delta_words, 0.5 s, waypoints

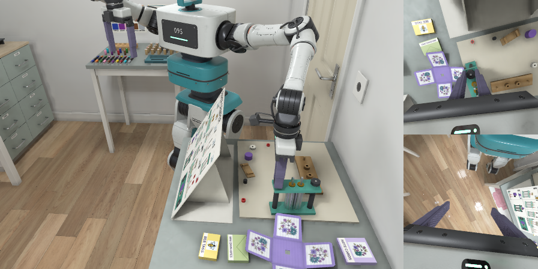R -329 373 1200, 0 100 0, 76 0 -65, 128. L 210 607 672, 0 100 0, 17 0 98, 26. Base. Camera 1539, -2 55 84, 100 3 0

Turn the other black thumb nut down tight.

R right 0 L right 1 cw 59 close 4
